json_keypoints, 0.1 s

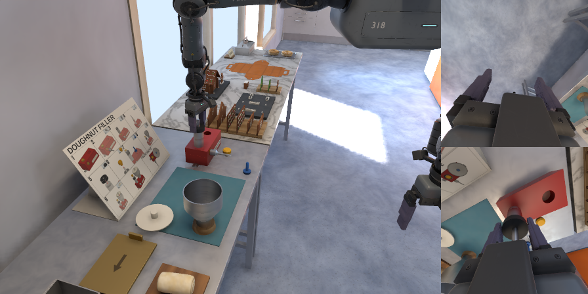R -152 -601 165, 0 0 -100, -86 50 0, 53. L 464 -6 270, 0 0 -100, 0 -100 0, 94. Base. Camera 1027 -455 827, -84 -4 -54, -5 100 0
{"right": {"points": [-151.5, -601.2, 285.2, -120.2, -619.7, 165.1, -183.3, -582.9, 165.2]}, "left": {"points": [463.5, -5.8, 390.4, 463.6, -62.9, 270.4, 463.6, 51.1, 270.4]}, "base": [0.0, 0.0, 0.000]}

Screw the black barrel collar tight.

{"right": {"points": [-152.5, -600.4, 284.2, -132.3, -628.3, 164.1, -173.3, -572.4, 164.2]}, "left": {"points": [463.3, -5.5, 390.4, 463.4, -62.6, 270.4, 463.3, 51.4, 270.4]}, "base": [0.0, 0.1, 0.000]}
